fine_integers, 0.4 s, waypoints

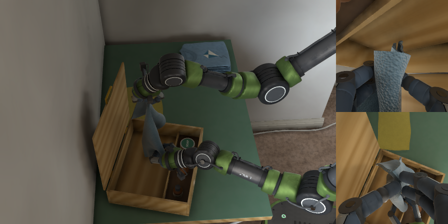R 743 -10 312, 18 -41 -90, -89 -45 3, 0, tips 0 3 140, 12 18 146, -12 20 146. L 698 38 100, 57 -57 -59, 71 70 0, 0, tips 0 7 142, 12 -9 144, -12 -9 144. Base. Camera 469 928 1349, 14 -65 -75, -98 -19 -1
74295,-1014,31228,24173,-14667,5368,0,0,285,13996,1152,1845,14622,-1151,2040,14565,69773,3775,10015,8625,20629,-4340,0,0,728,14169,1152,-939,14429,-1152,-894,14393,0,0,0

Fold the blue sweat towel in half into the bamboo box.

74232,-1403,30750,24904,-15069,5575,0,0,1413,13393,1151,68,13908,-1151,674,14044,70182,6302,10761,9753,20787,-3180,0,0,-612,13468,1151,246,13938,-1151,294,13897,0,-5,0
